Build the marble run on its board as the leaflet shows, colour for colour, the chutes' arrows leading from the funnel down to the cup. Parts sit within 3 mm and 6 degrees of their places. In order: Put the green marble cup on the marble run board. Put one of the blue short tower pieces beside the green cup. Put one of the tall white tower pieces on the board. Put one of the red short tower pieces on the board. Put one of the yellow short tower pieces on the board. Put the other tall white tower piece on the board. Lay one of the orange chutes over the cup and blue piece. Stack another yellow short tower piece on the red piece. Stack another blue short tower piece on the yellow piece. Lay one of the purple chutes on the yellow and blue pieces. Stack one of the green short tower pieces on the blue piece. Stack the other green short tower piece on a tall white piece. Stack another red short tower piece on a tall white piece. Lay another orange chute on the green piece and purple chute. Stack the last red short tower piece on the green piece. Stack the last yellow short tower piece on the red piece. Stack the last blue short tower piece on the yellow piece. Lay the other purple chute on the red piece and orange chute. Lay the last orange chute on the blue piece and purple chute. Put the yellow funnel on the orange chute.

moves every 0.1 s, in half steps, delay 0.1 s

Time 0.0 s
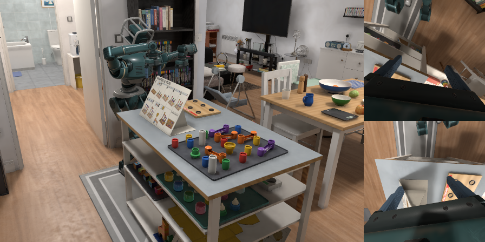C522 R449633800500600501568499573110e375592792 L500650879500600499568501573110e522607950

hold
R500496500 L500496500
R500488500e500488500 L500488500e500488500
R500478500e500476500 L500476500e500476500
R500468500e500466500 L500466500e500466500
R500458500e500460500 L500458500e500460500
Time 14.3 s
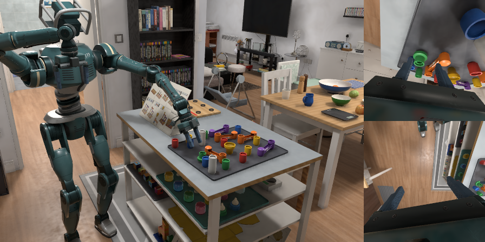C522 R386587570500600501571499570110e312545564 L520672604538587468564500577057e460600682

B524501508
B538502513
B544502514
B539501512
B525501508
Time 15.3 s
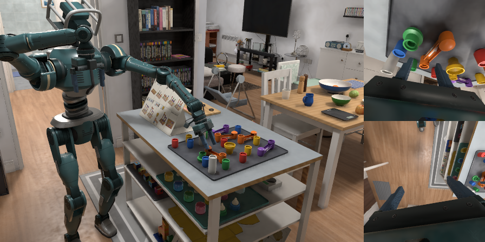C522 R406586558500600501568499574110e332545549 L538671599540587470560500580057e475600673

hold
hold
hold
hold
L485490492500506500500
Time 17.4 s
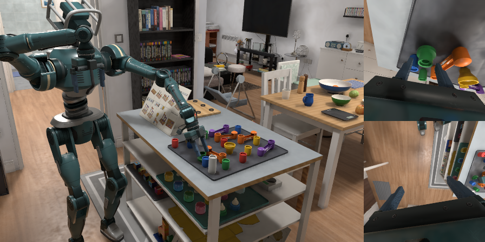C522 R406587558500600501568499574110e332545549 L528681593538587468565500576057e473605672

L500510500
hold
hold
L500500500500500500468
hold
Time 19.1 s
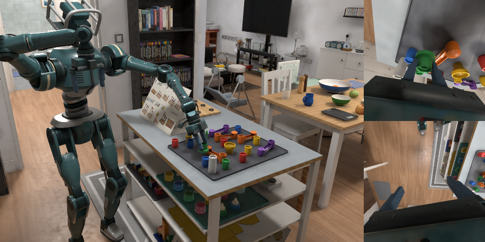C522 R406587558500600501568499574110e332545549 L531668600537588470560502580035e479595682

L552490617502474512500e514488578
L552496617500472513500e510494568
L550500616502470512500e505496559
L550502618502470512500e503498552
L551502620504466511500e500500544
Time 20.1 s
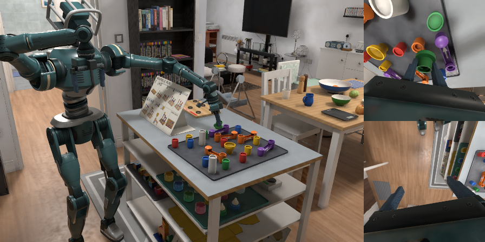C522 R406587558500600501568499574110e332545549 L556666665528596494503506600035e481593711

L508500630506458506500
L497498630508458506500
L486498629508458504500e485486562
L476498628507456502500e482482567
L464498624507456502500
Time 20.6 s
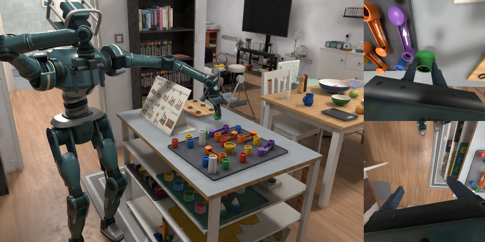C522 R406587558500600501568499574110e332545549 L556666698523597508467500594035e478591723

L455498623508458499500
L449498618510460499500
L443498618510458499500
L440496615509460497500
L438496616509460495500
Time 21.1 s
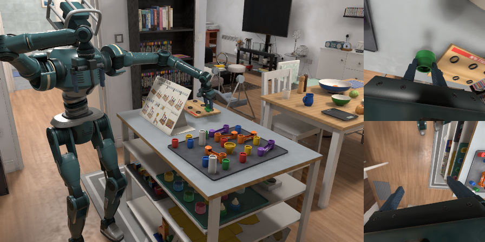C522 R406587558500600501568499574110e332545549 L542665734517595525429494571035e465588748

L440496615509462495500
L440498615511464494500
L440498615510466492500
Re500500500 L440496615510468492500e442494547
L440496615508470493500e441498543
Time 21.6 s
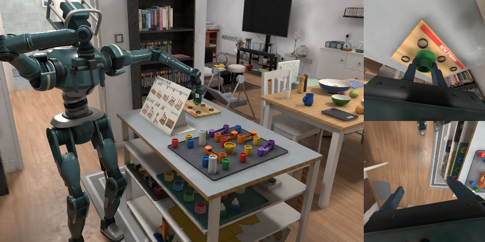C522 R406587558500600501568499574110e332545549 L525665766512591539409494542035e450585763

L439498613508472493500
L439498613510476492500
L443500612508478493500
L446508603506482494500e456494521
L453518587504486494500e467502515
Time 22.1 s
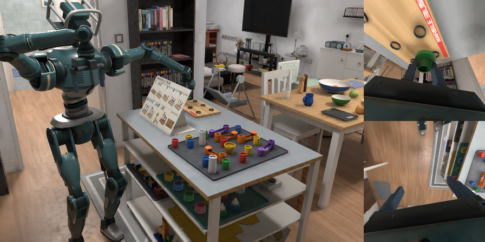C522 R406587558500600501568499574110e332545549 L509665797507588548402498518035e436583771

L470526556503492497500
L487528525
L496518508
L499508503
hold
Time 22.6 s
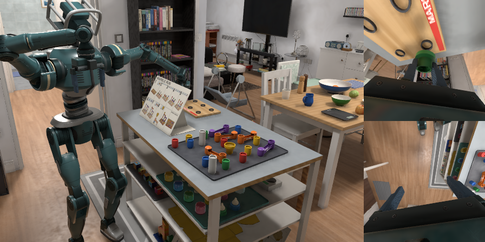C522 R406587558500600501568499574110e332545549 L503670808506587550401500514035e436584771

hold
hold
L501512497
L501524496499500498500
L501530497
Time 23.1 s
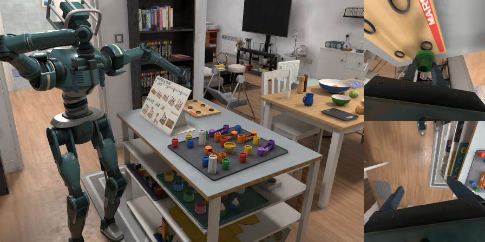C522 R406587558500600501568499574110e332545549 L503673807507587549401500514035e437584771

L500528500
L500522500
L500516500
L500510500
L499508498
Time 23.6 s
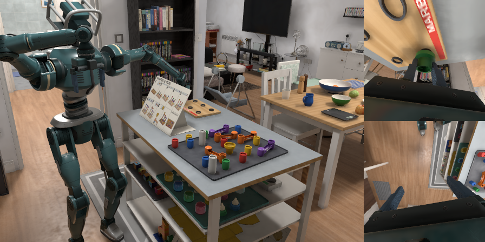C522 R406587558500600501568499574110e332545549 L503679807507587549401500514035e440586769

hold
L499502498498500501500
hold
hold
L500500500500500500500
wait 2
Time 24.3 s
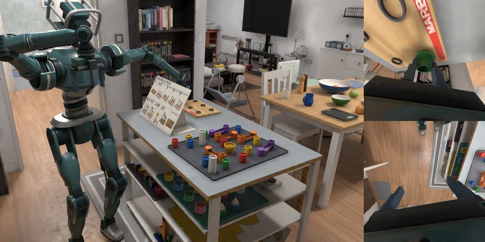C522 R406587558500600501568499574110e332545549 L503679807507587549401501514035e441586769

hold
L500500500500500500521
hold
hold
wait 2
L500480500
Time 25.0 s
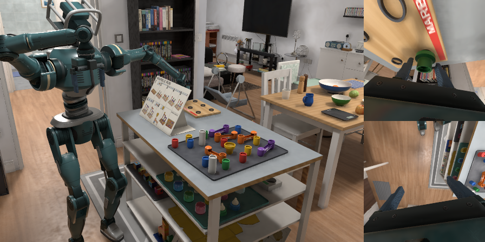C522 R406587558500600501568499574110e332545549 L503679807507587549401501514056e441586769

L501456497498502501500
L509434478
L523424450497504503500
L540436419497508503500
L552462398495510504500
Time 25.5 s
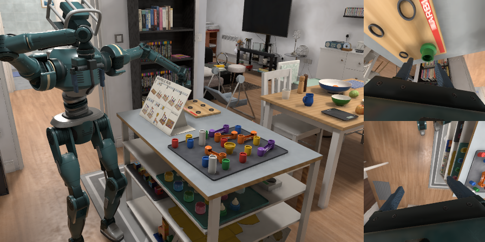C522 R406587558500600501568499574110e332545549 L507664800508588547401500516056e436582771

L558482383496510506500
L560492378496510506500
L559494381493512504500
L557494382493512504500
L557494382493514504500
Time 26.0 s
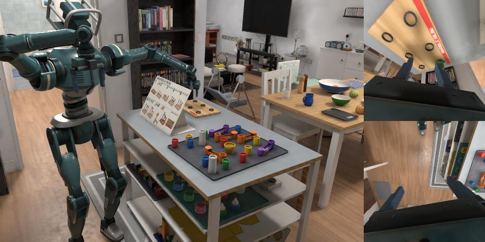C522 R406587558500600501568499574110e332545549 L522660768509591542404497527056e451584762

L559494381493514504500
L559494381493514504500
L558496379491516505500
L555496380491516505500e560506423
L551494377493516504500e552504417
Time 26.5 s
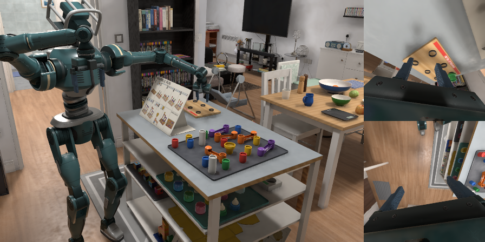C522 R406587558500600501568499574110e332545549 L537658739509593535408495539056e465587748

L542494374492516503500e548502416
L530498370492516503500
L515498370492516503500
L500502369492516503500
L486504370492516503500
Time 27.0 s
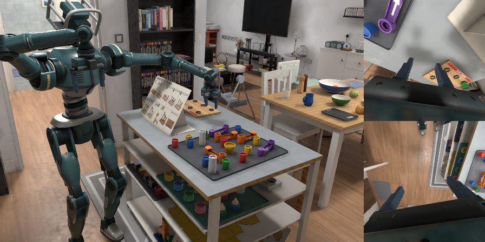C522 R406587558500600501568499574110e332545549 L547657700510596526416495554056e479589722

L471506370492516503500
L456508376494514502500e507500458
L443510382494514500500e507498464
L435510387494514500500e507500464
L427512390494512502500e504506463
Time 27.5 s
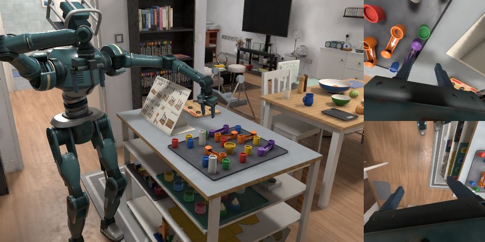C522 R406587558500600501568499574110e332545549 L536659666512598518425497566056e481590710

L426514392494510502500e504508454
L426516394494510502500e502508449
L431528403494510502500e499514448
L443542418496508501500e495522449
L463544447e495522460
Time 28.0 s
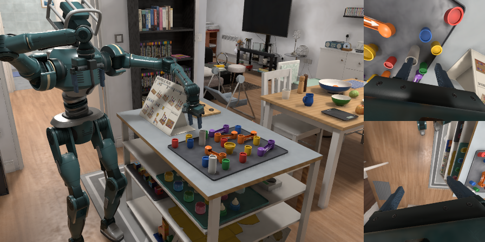C522 R406587558500600501568499574110e332545549 L517665637513598513431499573056e481593696

L483542476e495516474
L496530493e496514493
L499512498
L499502498
hold
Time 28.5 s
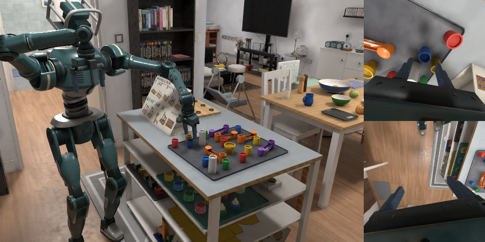C522 R406587558500600501568499574110e332545549 L513672632512598512432499573056e480596692

hold
hold
L500518500
L497538499
L497548499
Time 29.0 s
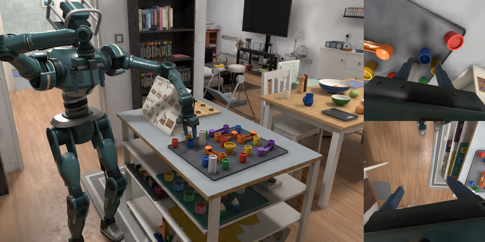C522 R406587558500600501568499574110e332545549 L513677632512598512432499573056e480599691

L500548500
L500538500
L500526500
L500512500
hold
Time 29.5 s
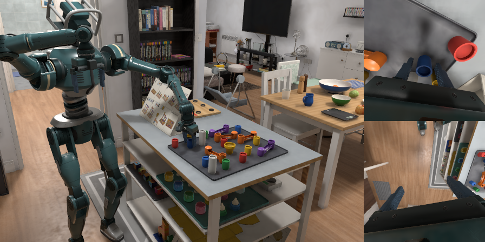C522 R406587558500600501568499574110e332545549 L513685632512598512432499573056e479603689

hold
L500500500500500500468
hold
hold
hold
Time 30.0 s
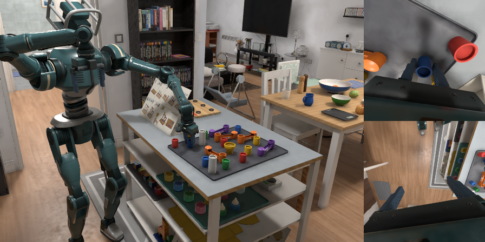C522 R406587558500600501568499574110e332545549 L513685632512598512432500573036e479603689

hold
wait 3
L500474500
L503446501e509468514
L506416506e512454523
L511400515500502500500e511450534
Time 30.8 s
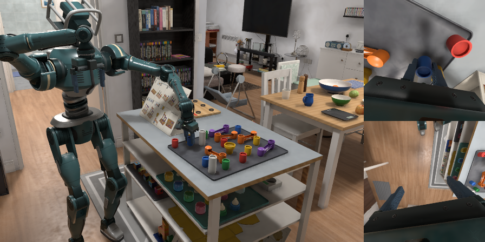C522 R406587558500600501568499574110e332545549 L513677632513598512432500574036e480597692

L530400540e510452547
L548418568
L562448589501502502500
L572476600
L574494606500502500500
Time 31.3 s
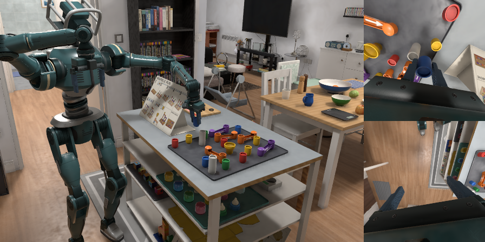C522 R406587558500600501568499574110e332545549 L524656649513599511434500575036e481589708

L572500609
L569500612502502499500e491494547
L561500612502504499500e491494543
L550502618e486500551
L538504624500502500500e483498556
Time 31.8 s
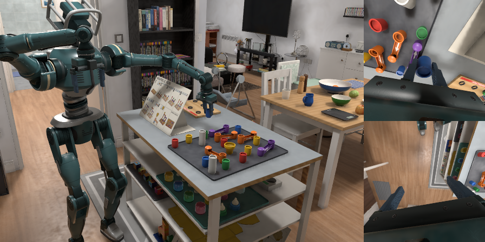C522 R406587558500600501568499574110e332545549 L543656679513599511436500576036e479589722

L524504627500504500500
L511506627
L495508630500502500500
L482508628500502500500
L469508627500502500500
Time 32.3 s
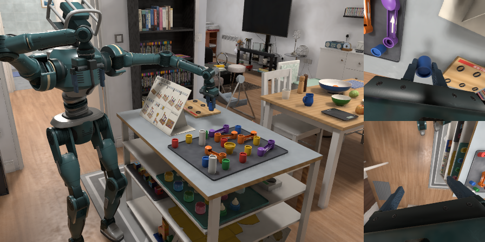C522 R406587558500600501568499574110e332545549 L546658715513599511438500578036e470588741

L458508620500502500500
L451510618500502500500
L447510617501502502500
L445510618501502502500
L445510618500504500500
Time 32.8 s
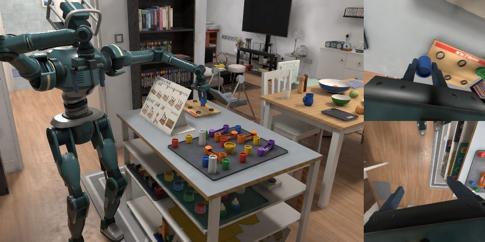C522 R406587558500600501568499574110e332545549 L533661748514598511439500579036e454585760

L446512615e439490546
L445518613e447496537
L452532601
L462544582501502502500
L477546550
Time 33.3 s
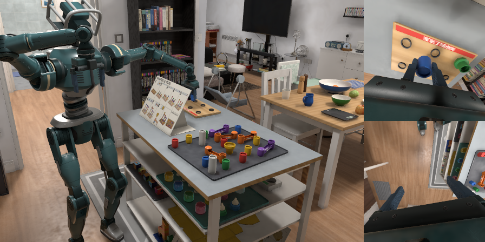C522 R406587558500600501568499574110e332545549 L519667777514598510441500580036e443583768

L490538520
L497524505
L499510503
hold
hold
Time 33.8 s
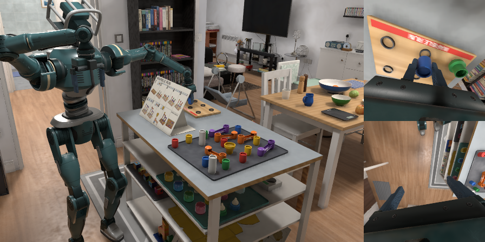C522 R406587558500600501568499574110e332545549 L517674782513599511441499581036e444584767

hold
L499508498499500498500
L497518499
L497524499
L500526500
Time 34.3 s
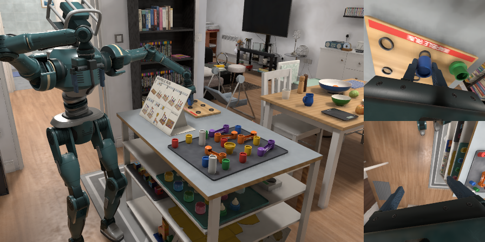C522 R406587558500600501568499574110e332545549 L516678782514598510441500581036e445584766

L500522500
L501516502
L501510502
L500506500
L499504498
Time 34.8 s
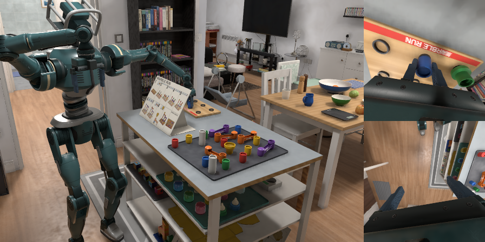C522 R406587558500600501568499574110e332545549 L517682782514598510441500581036e448585765

hold
hold
L498502501500500500521
hold
L501500502
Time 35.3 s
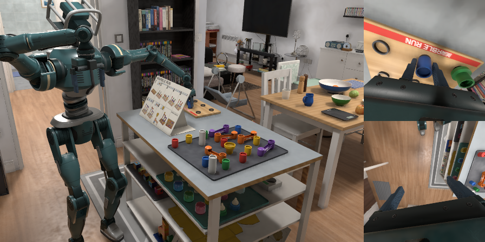C522 R406587558500600501568499574110e332545549 L516682782515598510441500581049e447585765

hold
hold
hold
L499488498
L499466498
L503440491
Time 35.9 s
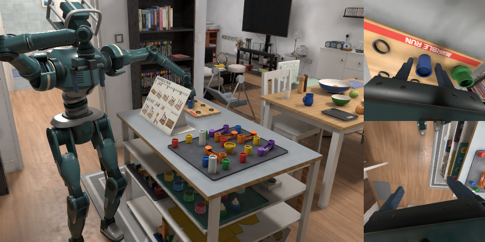C522 R406587558500600501568499574110e332545549 L516681782515598510441500581057e447585765

L513418477501500497500
L527422449503502495500e482488510
L544442418504502492500e506502498
L554466397506502492500
L557482388505504490500
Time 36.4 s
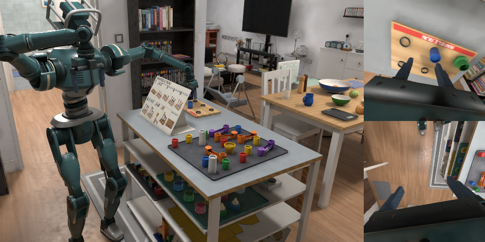C522 R406587558500600501568499574110e332545549 L524662768519597512442501582057e444583767

L557490386505504490500
L557490386507504489500
L558490383506504487500
L557492386506504487500
L553492387506504487500
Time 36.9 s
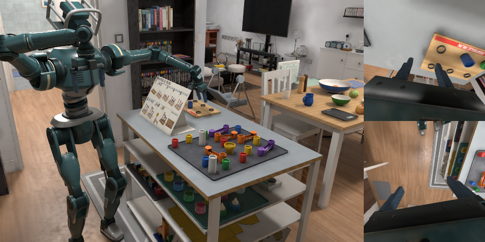C522 R406587558500600501568499574110e332545549 L539659737529594517445502584057e459585755

L548492385508504487500
L541492383508504487500
L533492379508504487500
L522492379508504487500e543508427
L511492376506504487500
